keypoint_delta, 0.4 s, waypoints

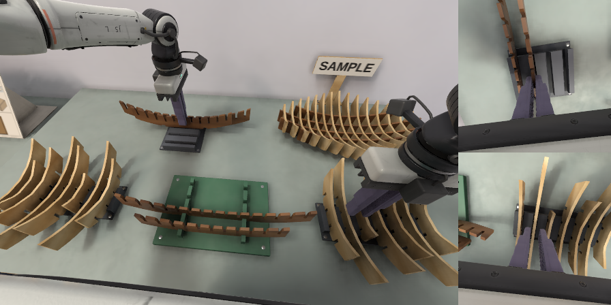R 269 379 155, 0 100 0, 100 0 -9, 17. L -147 409 462, 0 100 1, -9 1 -100, 6. Base. Camera 466, 0 78 63, 100 0 0

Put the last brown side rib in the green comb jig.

R500500500500500500500500500 L511425481500500504499500494 B500500500
